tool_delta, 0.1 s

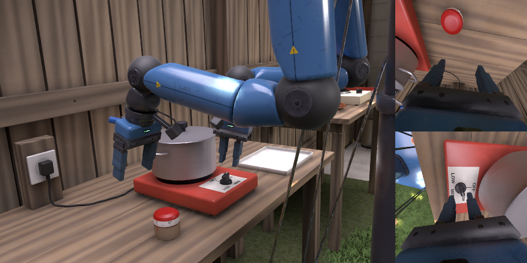R 71 297 913, -14 98 16, -89 -20 42, 29. L -161 251 746, -25 95 21, -65 0 -76, 73. Base. Camera 423, -1 23 97, 100 6 0

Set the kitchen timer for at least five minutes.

R501501496500500500505 L537479517495501483506 B500500500
